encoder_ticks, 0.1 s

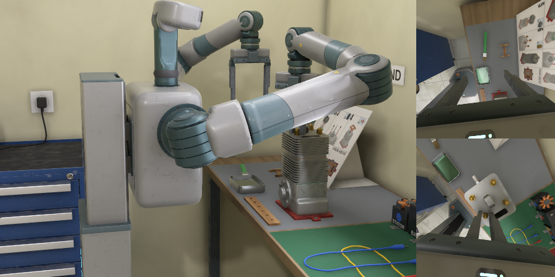R joints 106 7 -75 104 -70 102 -124, 450 67 1114, 0 0 -100, 71 -70 0, 22. L joints 131 72 -96 115 117 -114 -43, 421 433 1164, 0 0 -100, 100 -2 0, 108. Torso joints 651. Base. Camera -190 -1444 1428, 23 95 -21, 97 -24 0
3257,2132,1194,3236,1254,3205,636,22,3544,2866,961,3357,3380,747,1561,108,651,0,0,2048

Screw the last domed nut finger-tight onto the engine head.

3258,2131,1195,3240,1250,3203,632,22,3544,2866,961,3358,3380,747,1561,108,651,0,0,2048
